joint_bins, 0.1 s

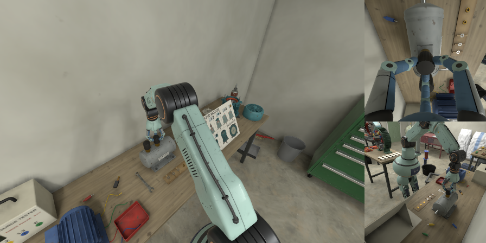R joints 15 48 72 1 57 -163, 599 -161 203, 0 0 -100, -84 54 0, 33, tips 0 -25 146, 23 12 146, -19 12 146. Torso joints 322. Base. Camera 32 151 825, 57 -54 -62, -69 -73 0

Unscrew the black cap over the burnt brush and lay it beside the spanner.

128 128 128 128 128 128 33 128 123 131 133 132 134 122 131 134 128 128 128 128
